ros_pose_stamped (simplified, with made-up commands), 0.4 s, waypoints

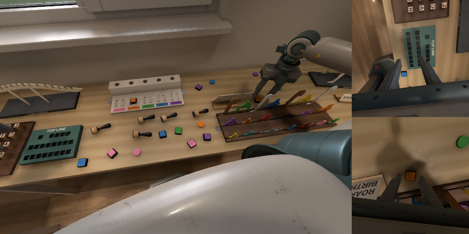R 378 -576 38, 0 0 -100, -54 -84 0, 50. L 441 400 187, 0 0 -100, 98 -17 0, 50. Base. Camera 117 -25 548, 49 -19 -85, -35 -94 0
right_pose: {position: {x: 0.3779, y: -0.5760, z: 0.0375}, orientation: {x: 0.960, y: -0.281, z: -0.001, w: 0.002}}
right_gripper: {position: 0.0504}
left_pose: {position: {x: 0.4411, y: 0.3995, z: 0.1867}, orientation: {x: 0.766, y: 0.643, z: -0.002, w: 0.002}}
left_gripper: {position: 0.0501}
base: {forward: 0.0000, left: 0.0000, turn_left: 0.000}

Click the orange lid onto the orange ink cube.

right_pose: {position: {x: 0.3777, y: -0.5755, z: 0.0157}, orientation: {x: 0.961, y: -0.277, z: 0.002, w: 0.002}}
left_pose: {position: {x: 0.4421, y: 0.3993, z: 0.1870}, orientation: {x: 0.768, y: 0.640, z: 0.002, w: 0.003}}
